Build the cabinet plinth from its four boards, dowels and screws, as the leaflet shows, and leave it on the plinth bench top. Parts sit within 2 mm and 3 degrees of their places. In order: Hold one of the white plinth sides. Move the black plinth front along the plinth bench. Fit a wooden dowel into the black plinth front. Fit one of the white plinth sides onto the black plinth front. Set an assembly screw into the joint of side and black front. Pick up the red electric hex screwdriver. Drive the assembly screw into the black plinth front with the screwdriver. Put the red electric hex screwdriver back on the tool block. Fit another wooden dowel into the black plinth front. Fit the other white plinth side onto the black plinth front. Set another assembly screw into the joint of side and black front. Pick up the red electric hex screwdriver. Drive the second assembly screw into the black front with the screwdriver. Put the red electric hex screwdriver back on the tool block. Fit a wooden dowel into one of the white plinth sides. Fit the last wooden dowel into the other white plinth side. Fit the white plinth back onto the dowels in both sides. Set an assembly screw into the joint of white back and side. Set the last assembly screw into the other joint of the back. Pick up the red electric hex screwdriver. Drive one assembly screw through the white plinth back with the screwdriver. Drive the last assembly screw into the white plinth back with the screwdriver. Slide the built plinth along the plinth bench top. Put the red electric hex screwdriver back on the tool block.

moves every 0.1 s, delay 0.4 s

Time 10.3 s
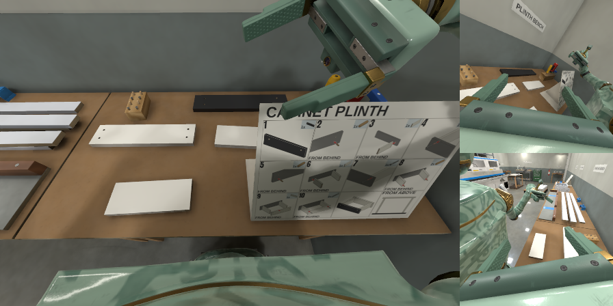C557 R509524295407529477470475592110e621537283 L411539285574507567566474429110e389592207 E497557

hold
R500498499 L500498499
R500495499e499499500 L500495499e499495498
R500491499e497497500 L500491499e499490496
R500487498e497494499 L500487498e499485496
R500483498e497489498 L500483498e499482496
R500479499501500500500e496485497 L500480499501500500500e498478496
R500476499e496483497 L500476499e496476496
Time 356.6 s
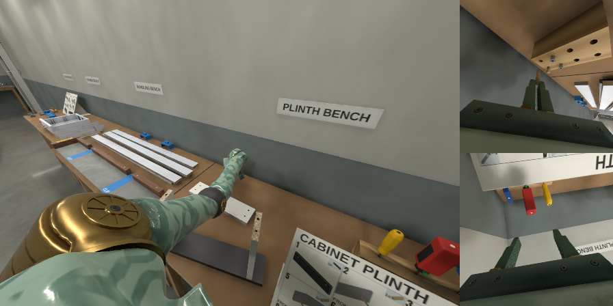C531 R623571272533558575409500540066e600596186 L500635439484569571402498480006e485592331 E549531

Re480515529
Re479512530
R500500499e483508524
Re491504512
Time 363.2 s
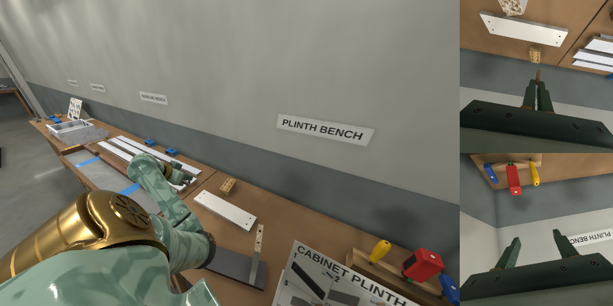C531 R623572290533558575409500540066e607586193 L455607375544569557423497564006e462619302 E549531

L509496461500517499500e462486463
L522500473499514499500
L519501486499509500500
L508500494
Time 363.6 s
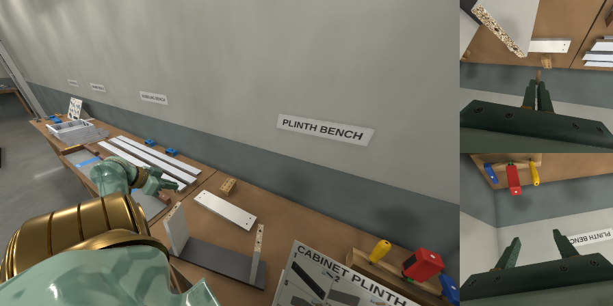C531 R623571290533558575409500540066e607586193 L447603357558569543442498582006e428616281 E549531

hold
hold
L499504501
L498508502501500500500
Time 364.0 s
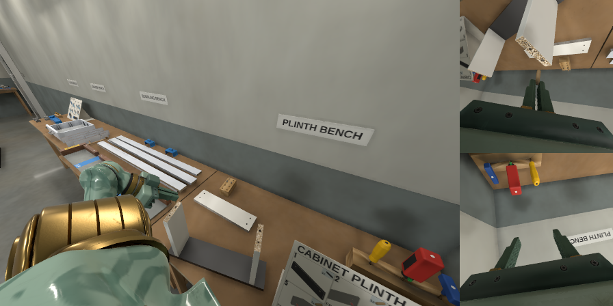C531 R623571290533558575409500541066e607586193 L453603348565569533456498590006e424614275 E549531

L498509503
L498509502500500501500
L499506501
hold
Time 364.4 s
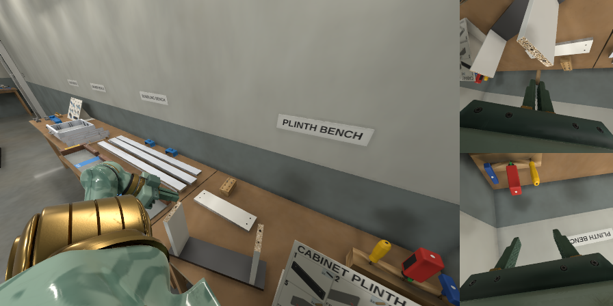C531 R623571290533558575409500541066e607586194 L453605348565569532457498590006e426615275 E549531

hold
hold
hold
hold
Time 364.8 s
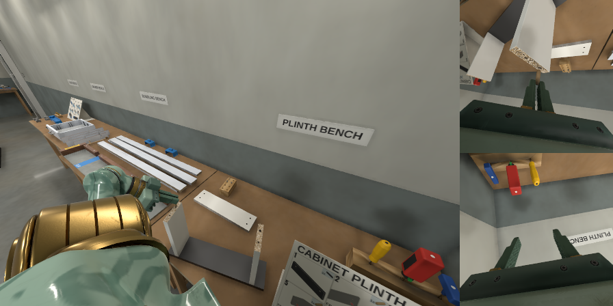C531 R623571290533558575409500541066e607586194 L452608349565569532457498590006e427616275 E549531

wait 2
L501501499
L501503499
L501504500
L501504500
hold
L501501499
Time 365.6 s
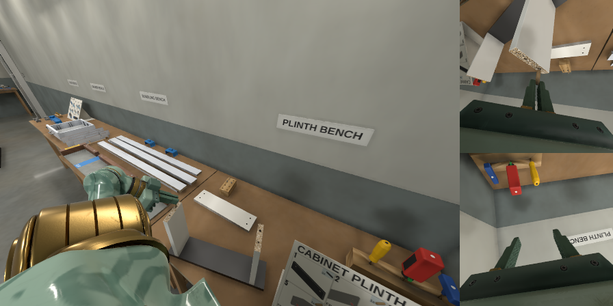C531 R623571290533558575409500541066e607586194 L452609348565569532457498590006e428616274 E549531

hold
hold
L501503500e507503501
L501506500e510504500
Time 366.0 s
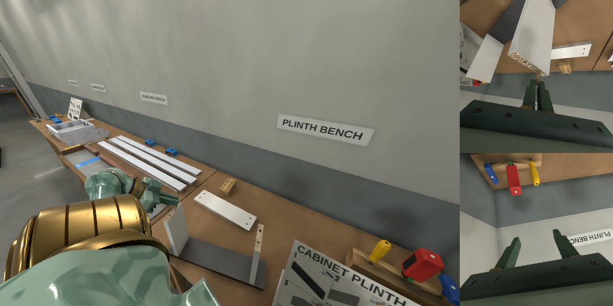C531 R623571290533558575409500541066e607586194 L452610349565569532457498590006e429616274 E549531

L501508500e507503497
L501509500e504502496
L501510500500500501500e504502495
L502511501e505503496
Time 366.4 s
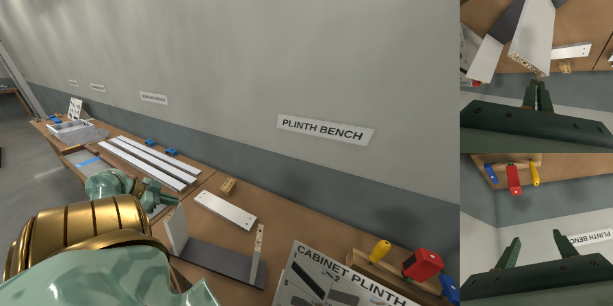C531 R623572290533558575409500540066e607586194 L452611348565569532457498590006e430617274 E549531

L503513501e508504497
L503514501
R502500500
hold
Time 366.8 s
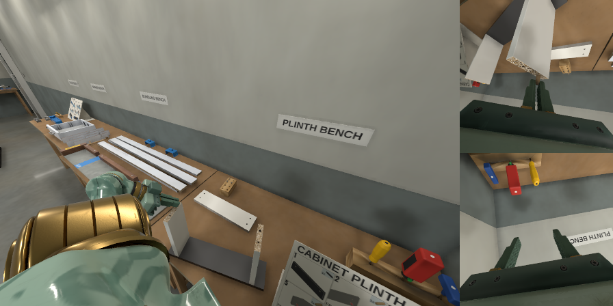C531 R623572290533557575409500540066e607586194 L452612349566568533458497591006e431617273 E549531

L503509501
hold
hold
L502504500500500501500
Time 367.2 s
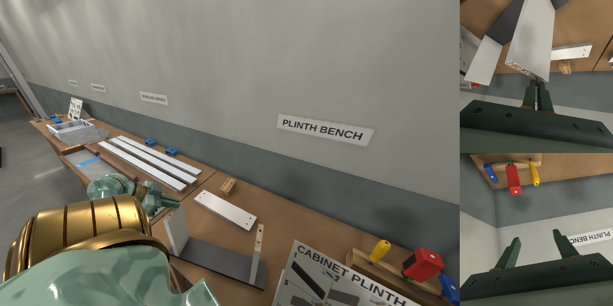C531 R623571290533557575409500540066e607586194 L452614349566568533457497590006e432618273 E549531

L502499498500500500516
L502498498
hold
L501498499
hold
L501494500
L501489500
